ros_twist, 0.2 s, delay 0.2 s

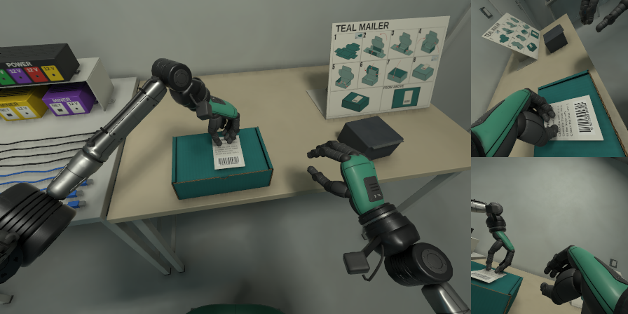R 416 -166 933, 74 44 -51, 58 -3 81, 17, tips 15 31 124, 20 62 125, 4 63 125, -13 63 122, -28 65 110. L 539 30 876, -7 4 -100, -51 86 7, 13, tips 15 -33 124, 21 -60 125, 4 -60 125, -12 -61 121, -27 -63 110. Base. Head 0 42. Camera 140 -1 1279, 64 0 -77, 0 -100 0

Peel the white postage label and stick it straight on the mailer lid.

right_twist: {linear: {x: 0.000, y: 0.000, z: 0.000}, angular: {x: 0.00, y: 0.00, z: 0.00}}
right_gripper: {position: 0.017}
right_thumb: {thumb_x: 0.000, thumb_y: 0.000, thumb_z: 0.000}
right_index: {index_x: 0.000, index_y: 0.000, index_z: 0.000}
right_middle: {middle_x: 0.000, middle_y: 0.000, middle_z: 0.000}
right_ring: {ring_x: 0.000, ring_y: 0.000, ring_z: 0.000}
right_little: {little_x: 0.000, little_y: 0.000, little_z: 0.000}
left_twist: {linear: {x: -0.002, y: 0.002, z: 0.055}, angular: {x: 0.00, y: 0.00, z: 0.00}}
left_gripper: {position: 0.016}
left_thumb: {thumb_x: 0.000, thumb_y: 0.000, thumb_z: 0.000}
left_index: {index_x: 0.000, index_y: 0.000, index_z: 0.000}
left_middle: {middle_x: 0.000, middle_y: 0.000, middle_z: 0.000}
left_ring: {ring_x: 0.000, ring_y: 0.000, ring_z: 0.000}
left_little: {little_x: 0.000, little_y: 0.000, little_z: 0.000}
cmd_vel: {linear: {x: 0.000, y: 0.000}, angular: {z: 0.00}}
head: {pan: 0.00, tilt: 0.00}
